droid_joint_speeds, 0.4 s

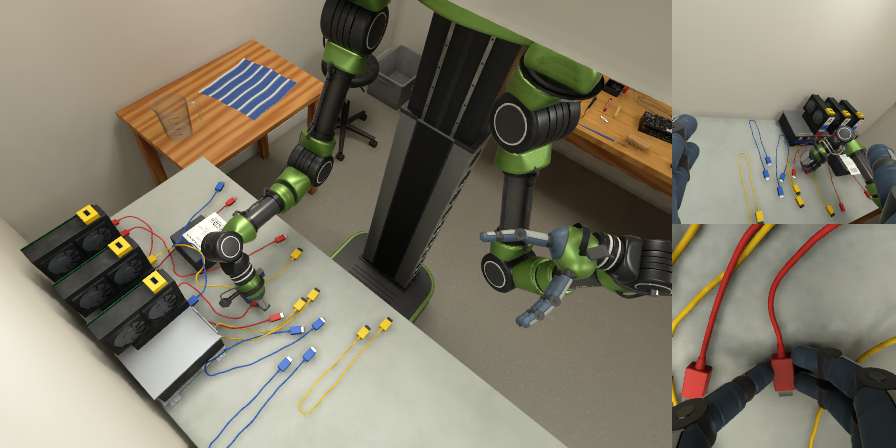R joints -5 18 80 40 -95 103, 566 -103 877, -6 0 -100, -3 -100 0, 13, tips 0 -16 145, 12 14 146, -12 14 147. L joints 66 19 137 132 -107 100, 367 352 1346, 81 -50 -29, -40 -85 34, 126, tips 0 75 145, 12 -74 147, -12 -74 147. Torso joints 689. Base. Camera 810 294 1934, -46 -31 -83, -65 76 7

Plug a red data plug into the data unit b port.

[0.00, 0.00, 0.07, 0.00, -0.05, 0.04, 1.00, 0.000, 0.048, -0.036, 0.000, -0.042, -0.025, 0.000, -0.045, -0.027, 0.00, 0.00, 0.00, 0.00, 0.00, 0.00, 0.00, 0.000, 0.000, 0.000, 0.000, 0.000, 0.000, 0.000, 0.000, 0.000, 0.000, 0.000, 0.000, 0.000]
